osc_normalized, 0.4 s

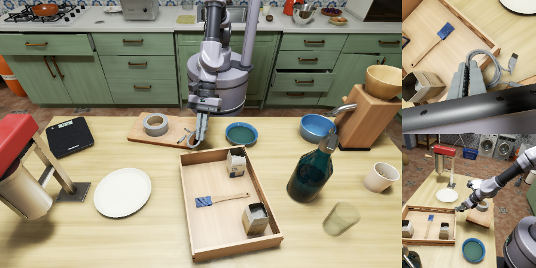R 535 156 147, 54 13 -83, 8 -99 -11, 6. Camera 1047 408 718, -64 -31 -70, -44 90 0

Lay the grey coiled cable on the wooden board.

[-0.261, -0.322, -0.016, -0.046, -0.083, -0.435, 1.00]
